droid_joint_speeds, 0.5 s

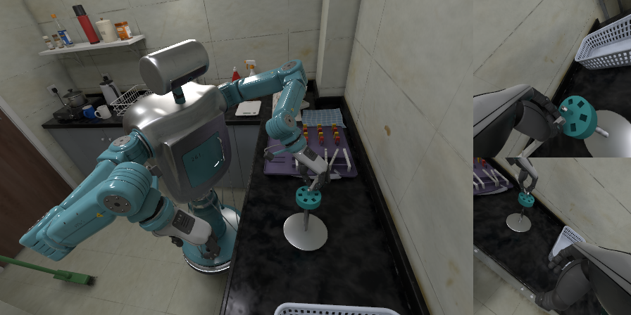R joints 101 61 -60 102 94 -97 13, 489 -309 312, -24 -9 -97, 84 47 -26, 52, tips 15 14 124, 21 80 125, 4 80 125. L joints 121 22 -106 99 66 -77 85, 590 83 228, 3 7 -100, -99 -9 -4, 8, tips 15 -35 125, 24 -57 126, 6 -57 125. Torso joints 224. Base. Camera 782 -397 766, -58 53 -62, 75 65 -14

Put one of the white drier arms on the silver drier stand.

[0.00, 0.00, 0.00, 0.00, 0.00, 0.00, 0.00, 0.46, 0.000, 0.000, 0.000, 0.000, 0.000, 0.000, 0.000, 0.000, 0.000, 0.03, 0.00, 0.03, -0.01, 0.04, -0.03, -0.04, 0.79, -0.001, 0.014, 0.001, 0.000, -0.014, 0.000, 0.000, -0.011, 0.001, 0.000, 0.000, 0.000, 0.000]
